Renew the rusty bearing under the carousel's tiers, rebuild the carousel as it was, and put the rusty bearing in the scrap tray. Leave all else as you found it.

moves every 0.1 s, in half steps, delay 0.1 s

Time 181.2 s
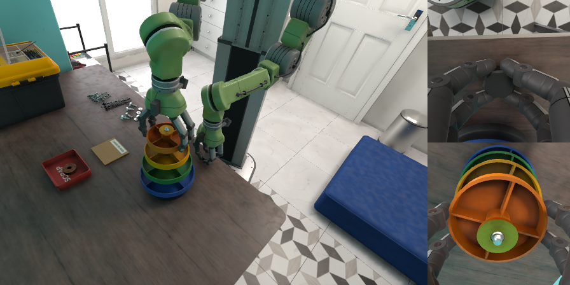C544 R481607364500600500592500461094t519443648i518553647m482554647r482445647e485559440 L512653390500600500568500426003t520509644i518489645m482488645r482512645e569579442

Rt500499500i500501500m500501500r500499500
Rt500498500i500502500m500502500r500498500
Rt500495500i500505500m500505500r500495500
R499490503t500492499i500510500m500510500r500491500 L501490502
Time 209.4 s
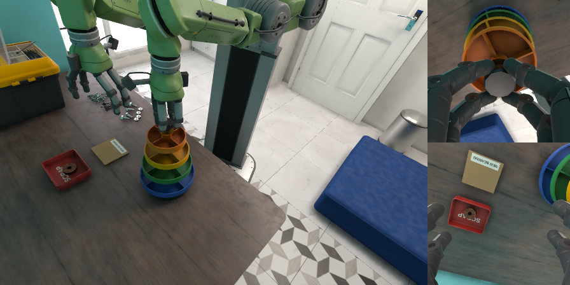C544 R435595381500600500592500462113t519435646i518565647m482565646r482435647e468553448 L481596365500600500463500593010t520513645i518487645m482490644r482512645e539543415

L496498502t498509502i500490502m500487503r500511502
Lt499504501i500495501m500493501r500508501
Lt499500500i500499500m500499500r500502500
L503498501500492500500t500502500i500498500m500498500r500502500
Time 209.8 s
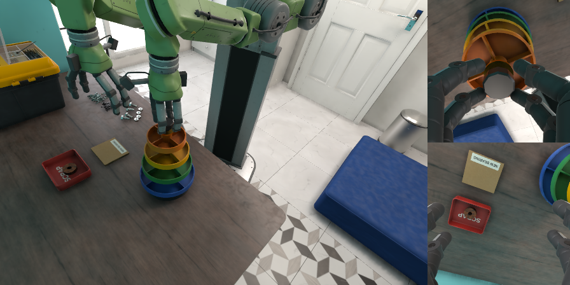C544 R435595381500600500592500462113t519435646i518565647m482565646r482435647e468553448 L480596365500600500463500593029t518523647i518477647m482477647r482523647e539543415

L505498502500456500500t500503500i500497500m500497500r500502500
L505498502500418500500i500497500
L503500501500400500500
L500498500500398500500r500501500
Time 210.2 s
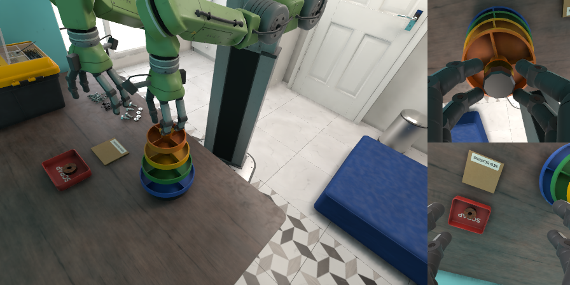C544 R435595381500600500592500462113t519435646i518565647m482565646r482435647e468553448 L481596365500600500429500570035t518525647i518475647m482475647r482525647e538545415

L501498502500396500500
L502498504500396500500
L503498503500396500500
L503498501500398500500
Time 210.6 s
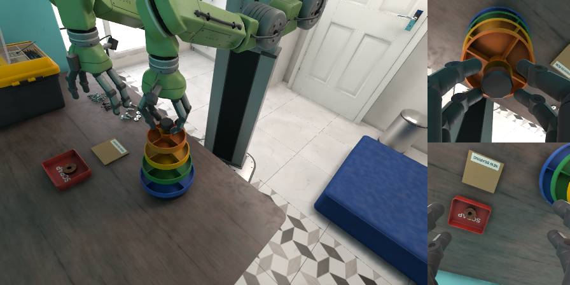C544 R435595381500600500592500462113t519435646i518565647m482565646r482435647e468553448 L480596365500600500400500500035t518526647i518474647m482474647r482526647e538548415

L503500501500398500500
L503500501500398500500
L503498501500396500500
L503498501500396500500
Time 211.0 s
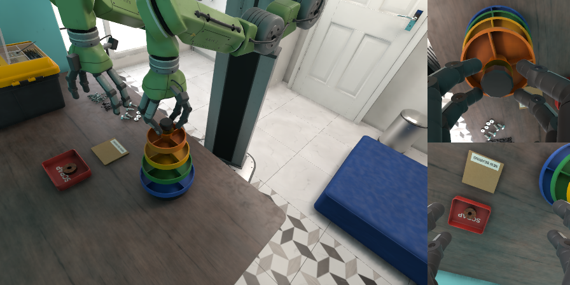C544 R435595381500600500592500462113t519435646i518565647m482565646r482435647e468553448 L480596364500600500429500430035t518526647i518474647m482474647r482526647e537551414

L502498504500398500500
L501498502500398500500
L503498501500396500500
L503498501500396500500
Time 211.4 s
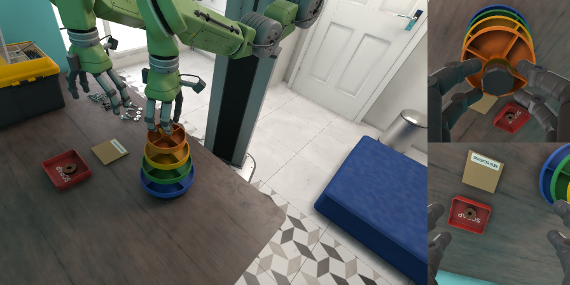C544 R435595381500600500592500462113t519435646i518565647m482565646r482435647e468553448 L480596365500600500498500400035t518526647i518474647m482474647r482526647e537554414

L503498501500398500500
L503500503500398500500
L503498501500396500500
L503498501500396500500
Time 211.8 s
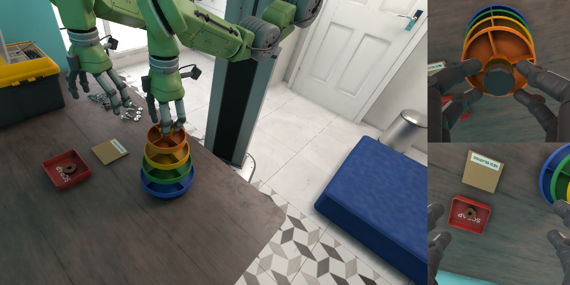C544 R435595381500600500592500462113t519435646i518565647m482565646r482435647e468553448 L480596365500600500568500427035t518526647i518474647m482474647r482526647e536556414

L503498501500396500500
L503498503500396500500
L502498504500398500500
L503498501500398500500t500497500i500503500m500504500r500497500
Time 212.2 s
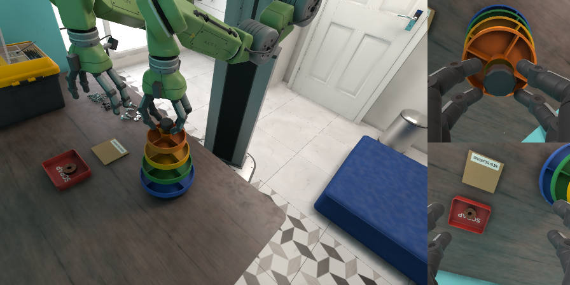C544 R435595381500600500592500462113t519435646i518565647m482565646r482435647e468553448 L480596365500600500600500496035t518526647i518474647m482474647r482526647e536558413

L503498501500396500500t500496499i500505499m500505499r500495499
L503498501501396502500t500490497i500514496m500514496r500486496
L503498501501396502500t500496500i500504500m500504500r500496500
L503498503500404500500t500493501i500505501m500503501r500494501
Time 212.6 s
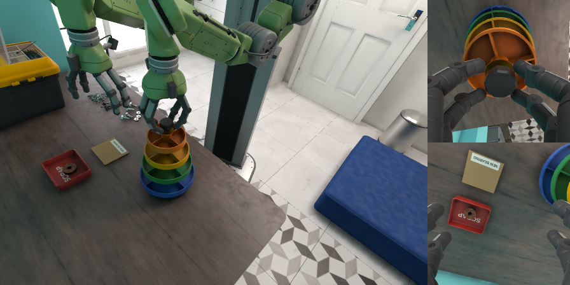C544 R435595381500600500592500462113t519435646i518565647m482565646r482435647e468553448 L480596364500600500574500568019t518519645i518483645m482483645r482518645e536559412

L502496504500440500500t500504501i500501502m500501502r500504502
L502498504500486500500t500504500i500503500m500504500
L503498501500542500500i500504500m500505500r500504500
L503498501500584500500t500488497i500511496m500511495r500486495
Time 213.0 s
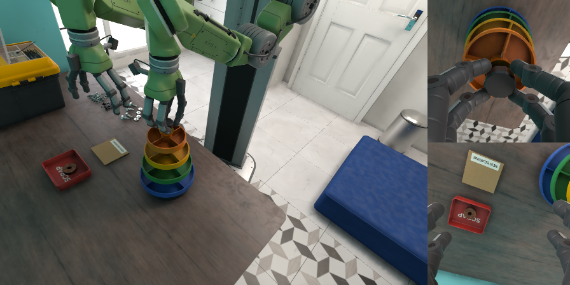C544 R435595381500600500592500462113t519435646i518565647m482565646r482435647e468553448 L480596365500600500550500587020t518521646i518485646m482485647r482520647e535559412

L503500503500602500500t500479493i500522490m500521489r500473489
L502498504500604500500t500476490i500528484m500527484r500467484
L502498504500604500500i500528483m500525486r500473486
L501498502500606500500t499480490i500528484r500473485
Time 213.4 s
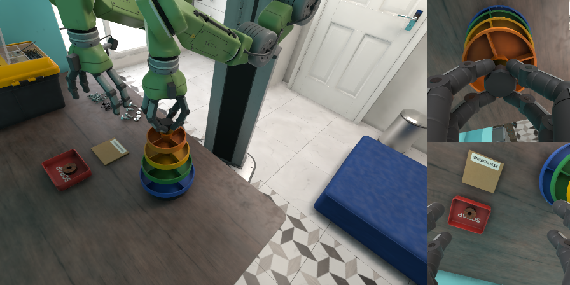C544 R435595381500600500592500462113t519435646i518565647m482565646r482435647e468553448 L481596365501600500596499529008t519513645i518488645m482491644r482512644e536558413

L503498501500604500500r500473486
L503496501498606501500
L503496501499604503500
L502498499500604500500
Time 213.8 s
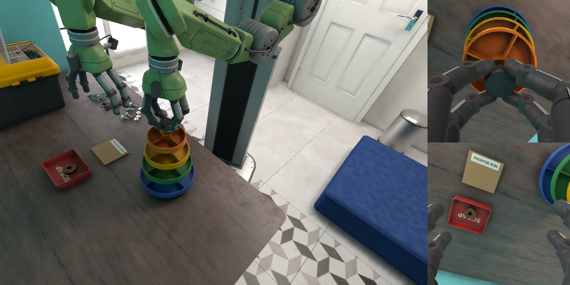C544 R435595381500600500592500462113t519435646i518565647m482565646r482435647e468553448 L480596365501600500588499452008t520512645i518488645m482491644r482512644e536556413

L502498499500604500500
L502498499500604500500
L502498499500606500500
L502498499498604501500
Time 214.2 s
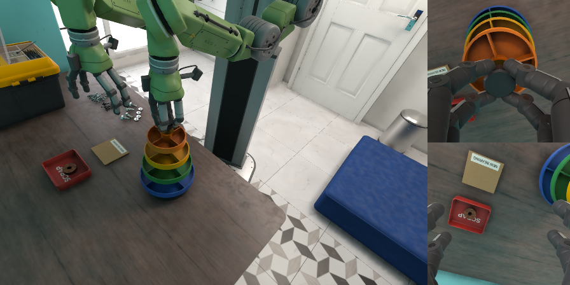C544 R435595382500600500592500462113t519435646i518565647m482565646r482435647e468553448 L481596365501600500529500404008t520512645i518488645m482491644r482511644e536554414

L502498499498604501500
L501498497500604500500
L501498497500606500500
L501498497500606500500
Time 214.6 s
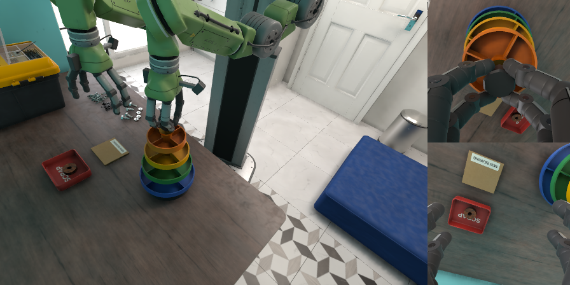C544 R435595381500600500592500462113t519435646i518565647m482565646r482435647e468553448 L481596365501600500453500412008t520511645i518488645m482491644r482511644e537552414

L499498498500604500500
L499498498499604503500
L499498498499604503500
L499498498498606501500i500529484m500526486r500474486
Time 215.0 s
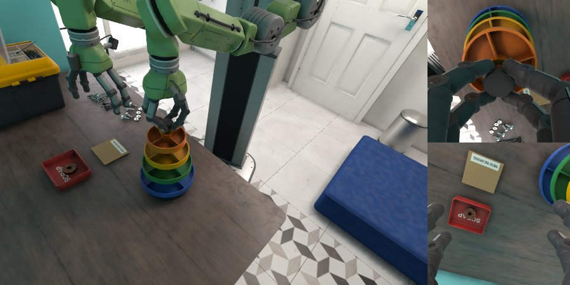C544 R435595381500600500592500462113t519435646i518565647m482565646r482435647e468553448 L481596365500600500404500471007t520511645i518488645m482490644r482511644e538549415

L499498498500606500500
L499498498500598500500
L499498498498560501500
L499498498498522501500
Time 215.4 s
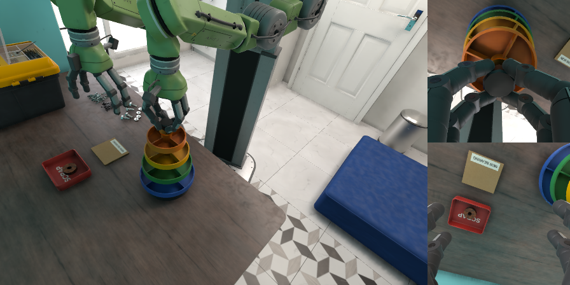C544 R435595381500600500592500462113t519435646i518565647m482565646r482435647e468553448 L481596365500600500409500542007t520511644i518488645m482490644r482511644e538546415

hold
hold
L497498499501542502500
L497498499501580502500
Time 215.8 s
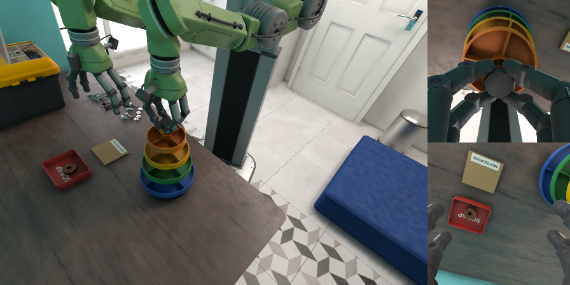C544 R435595381500600500592500462113t519435646i518565647m482565646r482435647e468553448 L481596365500600500413500550007t520511644i518488645m482490644r482511644e538546415

L497498499500560500500
L497498499498524501500
hold
L498498501500500500500
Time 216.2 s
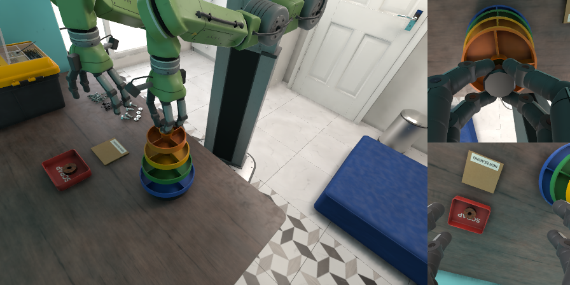C544 R435595381500600500592500462113t519435646i518565647m482565646r482435647e468553448 L481596365500600500436500577007t520511644i518488645m482491644r482511645e539545415

hold
hold
L497498499498520501500
L497498499498536501500
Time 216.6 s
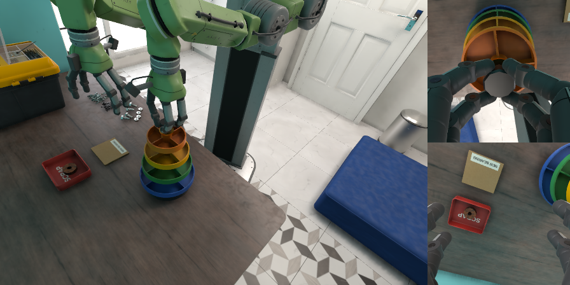C544 R435595381500600500592500462113t519435646i518565647m482565646r482435647e468553448 L481596365500600500438500578007t520511644i518488645m482491644r482511645e539544415

L498496501500526500500
L497496499500510500500
hold
hold
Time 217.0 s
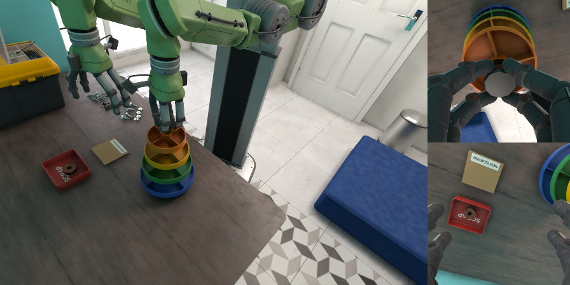C544 R435595381500600500592500462113t519435646i518565647m482565646r482435647e468553448 L481596365500600500451500587007t520511644i518488645m482491644r482511645e539544415

L498498501499520503500
L496498502501536502500
L496496502500528500500
L496496502
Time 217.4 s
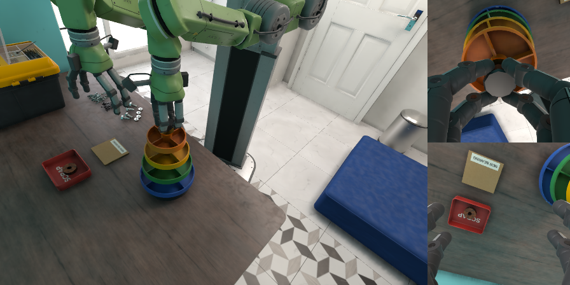C544 R436595381500600500592500462113t519435646i518565647m482565646r482435647e468553448 L481596365500600500464500593006t521510644i518488645m482493644r482510644e539543415

hold
hold
L497496503500498500500t497484492
L497496503500496500500t498490495i500521490m500514492r500483491
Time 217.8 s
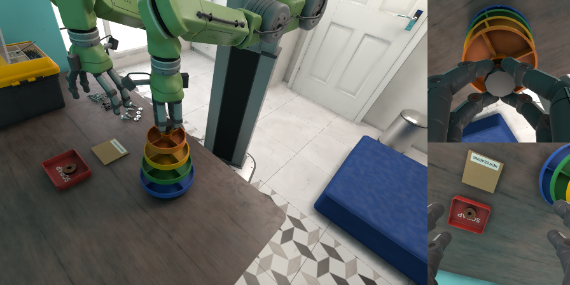C544 R435595381500600500592500462113t519435646i518565647m482565646r482435647e468553448 L481596364500600500466500594006t522510644i518488645m482494644r482510644e539543415

Lt498502500i500504498m500497499r500500499
Lt498512502i500491501m500485502r500512502
Lt497514502i500489501m500483502r500514502
Lt497512502i500489501m500483503r500514502
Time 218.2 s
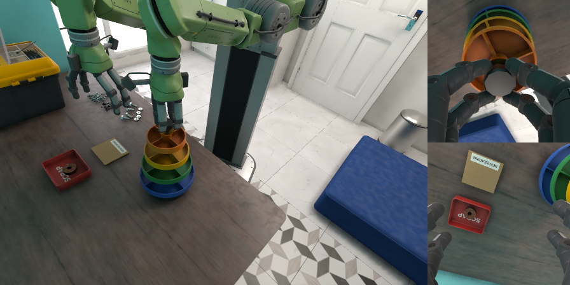C544 R435595381500600500592500462113t519435646i518565647m482565646r482435647e468553448 L481596365500600500465500594023t520520646i518481646m482482645r482518646e539543415

L499492503t499504501i500495501m500492502r500507501
L503478501i500499500m500499500r500501500
L508460499t500499500i500501500m500502500
L516446497t500499500
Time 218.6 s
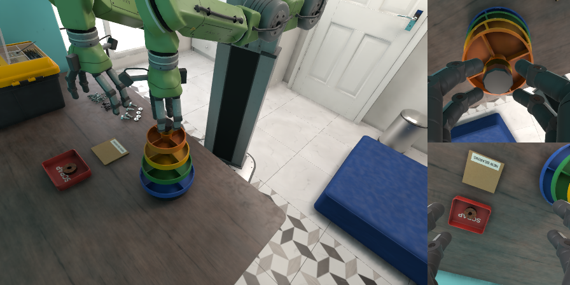C544 R435595381500600500592500462113t519435646i518565647m482565646r482435647e468553448 L481591364500600500465500594032t519524647i518476647m482476647r482524646e539541415

L533442490r500499500
L551446482
L569450473
L579452471
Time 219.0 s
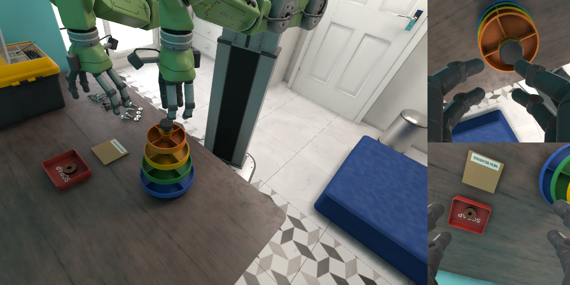C544 R435595381500600500592500462113t519435646i518565647m482565646r482435647e468553448 L490580360499600500465500594031t519523647i518477646m482477647r482523646e544535415

L583466469
L582486472
L573514476
L562536481
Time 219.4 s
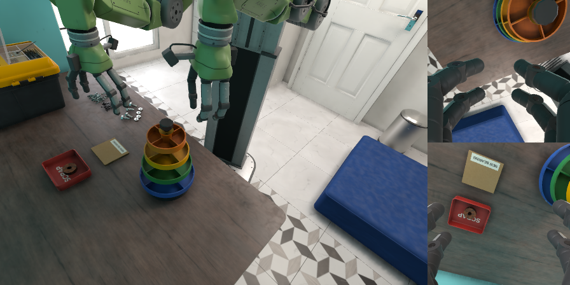C544 R435595381500600500592500462113t519435646i518565647m482565646r482435647e468553448 L507577354499600500465500594030t519523647i518477646m482477647r482523646e553527416

L549550487e523514503
L536552493e517524503
L523540496
L513524501
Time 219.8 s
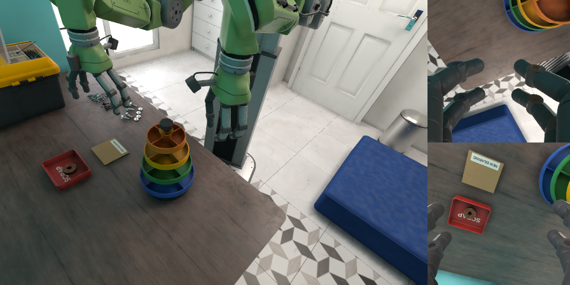C544 R435595381500600500592500462113t519435646i518565647m482565646r482435647e468554448 L515587352500600500465499594030t519523647i518477646m482477647r482523646e557532417

L507510501
hold
hold
hold
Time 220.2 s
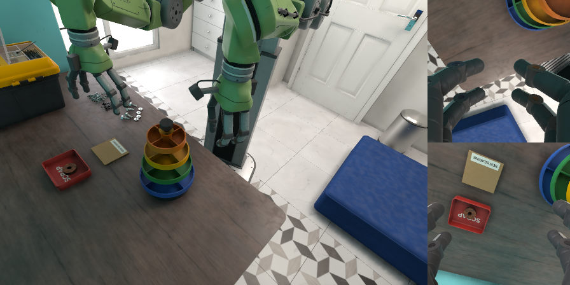C544 R435595381500600500592500462113t519435646i518565647m482565646r482435647e468554448 L516589352500600500465500594030t519523647i518477646m482477647r482523646e557533417

hold
hold
hold
hold
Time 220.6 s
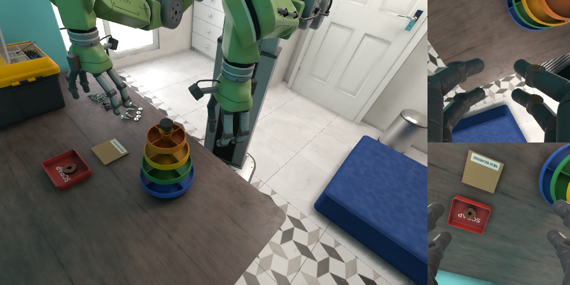C544 R435595381500600500592500462113t519435646i518565647m482565646r482435647e468554448 L516589352500600500465500594030t519523647i518477646m482477647r482523646e557533417

hold
hold
hold
hold
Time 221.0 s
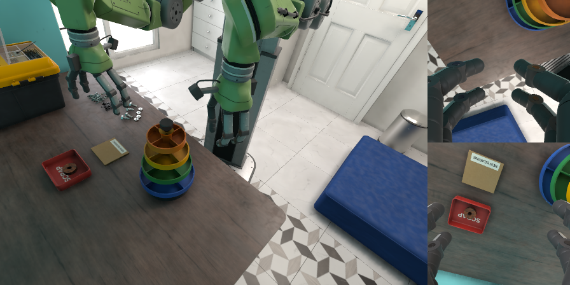C544 R435595381500600500592500462113t519435646i518565647m482565646r482435647e468554448 L516589352500600500465500594030t519523647i518477646m482477647r482523646e557533417

done
